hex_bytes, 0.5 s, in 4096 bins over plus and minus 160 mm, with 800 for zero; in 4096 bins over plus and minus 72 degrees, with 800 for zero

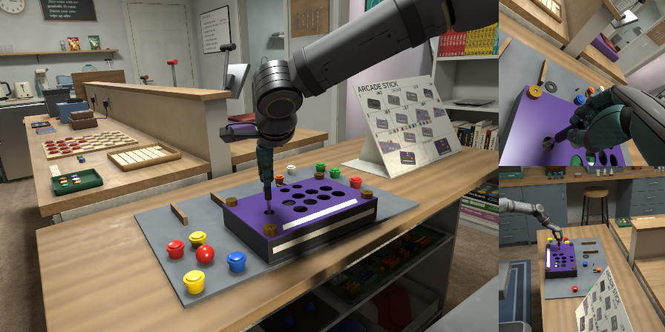R 20 220 577, -1 100 8, -1 -8 100, 5, tips 13 32 104, 20 49 105, 5 50 105. Base. Camera 358, -2 31 95, 100 6 0

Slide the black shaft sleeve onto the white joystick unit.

7EF7DC9D5800800800FFF7F87FB812800800800800800800800800800
